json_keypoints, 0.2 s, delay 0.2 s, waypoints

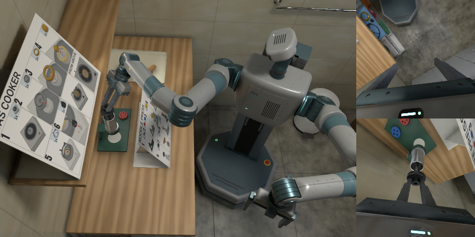R 483 -651 309, 52 -25 -82, 44 90 0, 30. L 646 161 347, 0 0 -100, 0 100 0, 128. Base. Camera 1101 -14 1505, -50 -22 -84, -45 89 4
{"right": {"points": [421.3, -620.8, 406.7, 472.1, -673.7, 308.5, 494.4, -628.8, 308.6]}, "left": {"points": [646.2, 160.8, 466.9, 645.9, 234.8, 346.9, 646.1, 86.8, 346.9]}, "base": [0.0, 0.0, 0.000]}

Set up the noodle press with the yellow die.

{"right": {"points": [421.1, -620.0, 368.8, 472.9, -669.8, 270.4, 491.9, -632.1, 270.3]}, "left": {"points": [645.6, 160.4, 467.2, 645.5, 234.3, 347.1, 645.5, 86.3, 347.3]}, "base": [0.0, 0.1, 0.000]}
